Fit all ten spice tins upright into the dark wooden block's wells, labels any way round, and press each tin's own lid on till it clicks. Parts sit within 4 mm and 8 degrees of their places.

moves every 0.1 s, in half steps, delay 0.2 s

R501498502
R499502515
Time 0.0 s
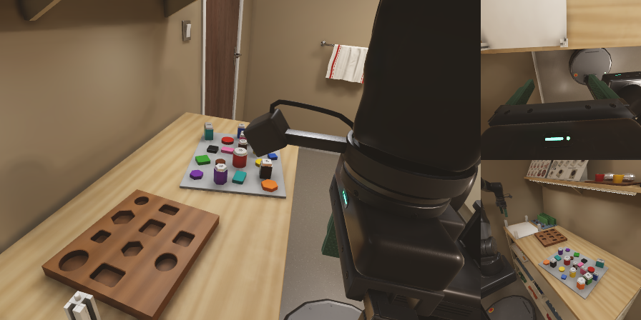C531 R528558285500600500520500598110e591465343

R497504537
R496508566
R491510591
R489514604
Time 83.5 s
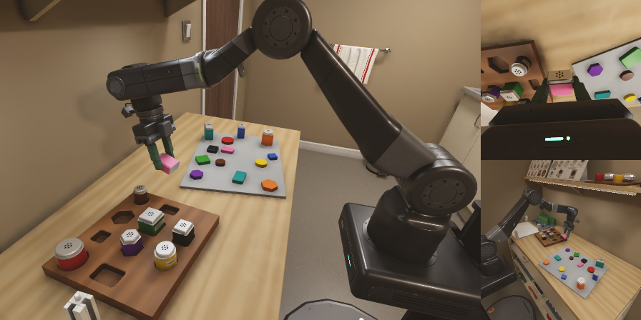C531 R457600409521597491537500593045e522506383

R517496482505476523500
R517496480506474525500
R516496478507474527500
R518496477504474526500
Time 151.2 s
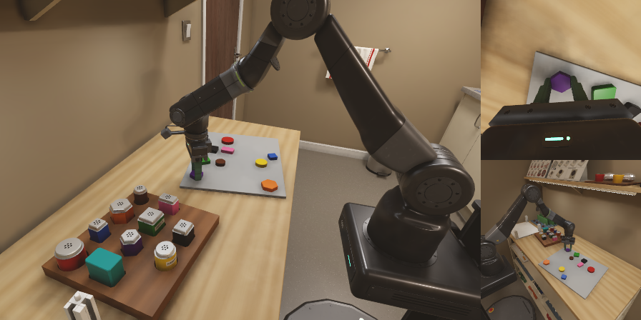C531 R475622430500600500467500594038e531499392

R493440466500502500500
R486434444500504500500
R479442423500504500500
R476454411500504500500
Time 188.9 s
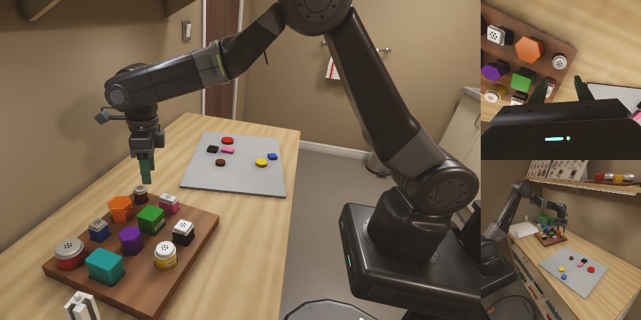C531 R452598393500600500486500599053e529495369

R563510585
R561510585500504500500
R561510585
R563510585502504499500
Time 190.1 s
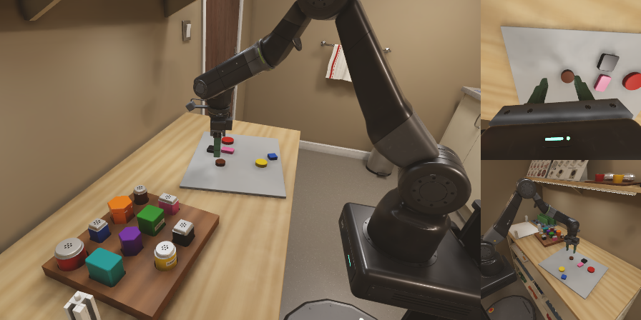C531 R492610450500600500493500600053e544491401

R504514501
hold
hold
hold
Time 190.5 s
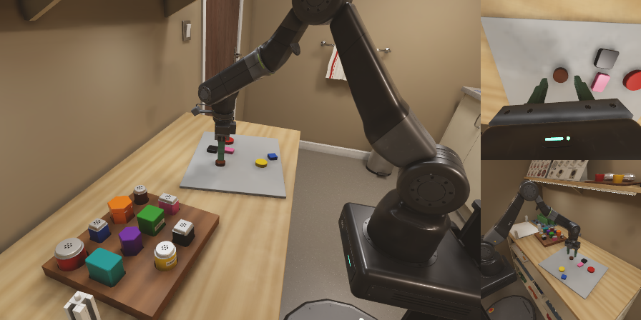C531 R493613452500600500494500600053e543493403

hold
R501498496
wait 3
R501518497
R501536497
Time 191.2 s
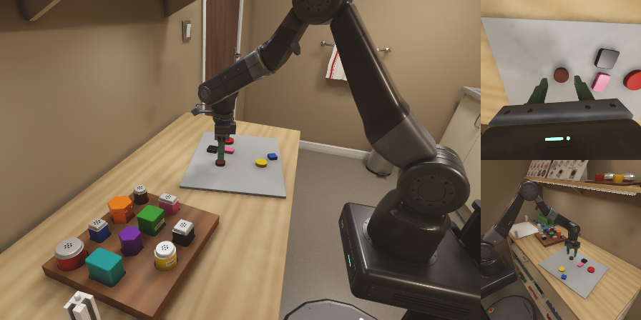C531 R493613451500600500494500600053e543492403

R502538499
R502528499
R502514499
R501504497
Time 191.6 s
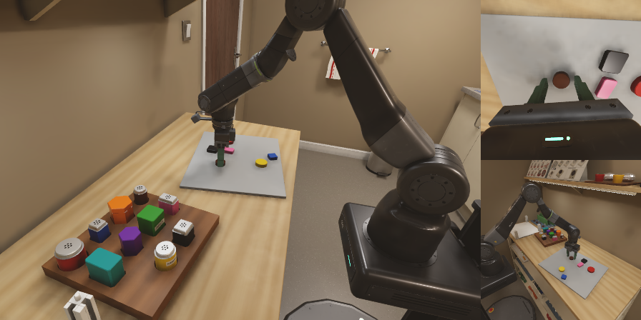C531 R493620451500600500494500600053e540495405

hold
hold
R500498500500500500471
hold
R501498497
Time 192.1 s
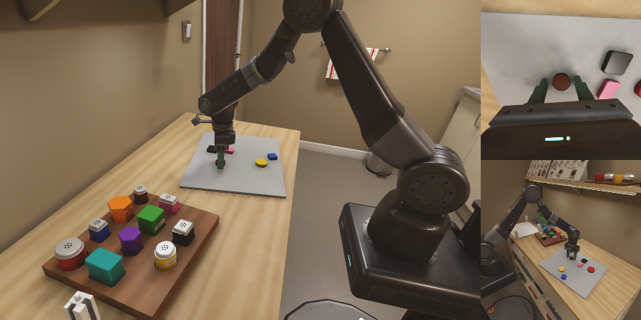C531 R493622451500600500494500600053e539497405

hold
hold
hold
R502498499
hold
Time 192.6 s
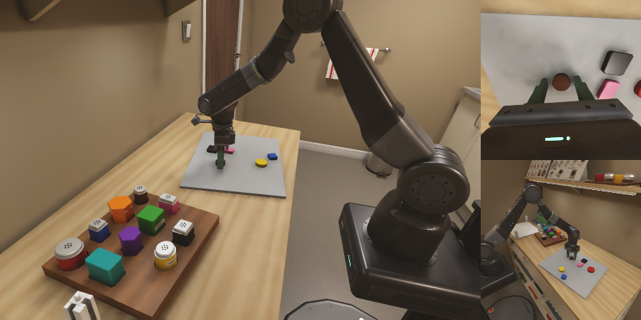C531 R493622451500600500494500600053e539497405

hold
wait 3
R490490482
R474480466
R460472446
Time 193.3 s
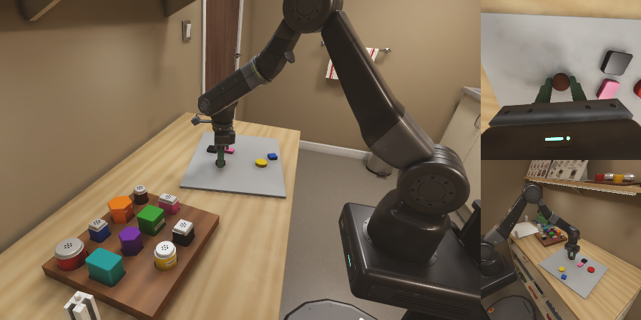C531 R493622451500600500494500600035e539496404

R448466430
R441460422
R438458419
R438460419
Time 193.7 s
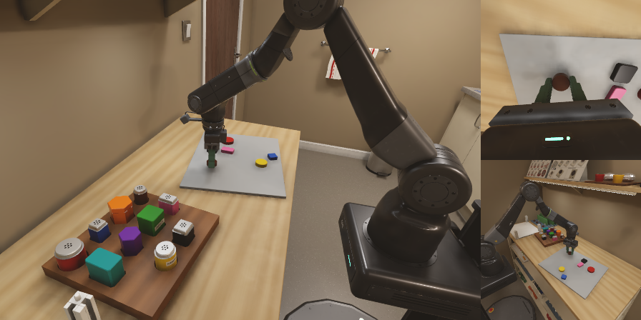C531 R483615438500600500494500600035e537494395

R439462421
R439460421
R439458421
R439460421
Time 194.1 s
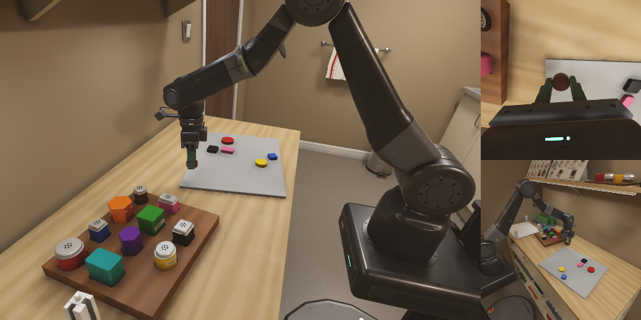C531 R471608423500600500494500600035e535493386

R439462421
R440466423
R442470424
R450482434
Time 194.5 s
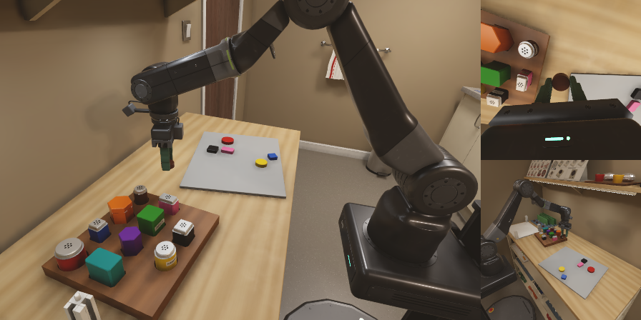C531 R457599405500600500494500600035e532494377

R460494448
R478510469
R492518488
R499512498
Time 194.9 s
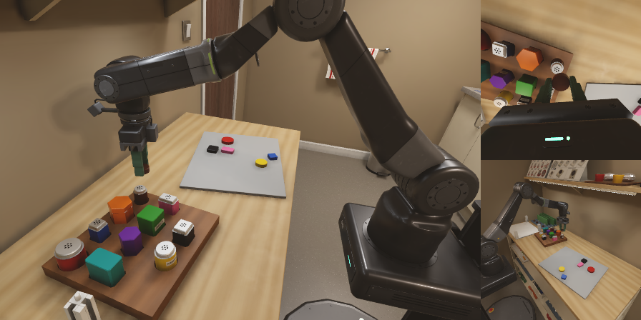C531 R445595391500600500494500600035e527498370

hold
hold
hold
hold
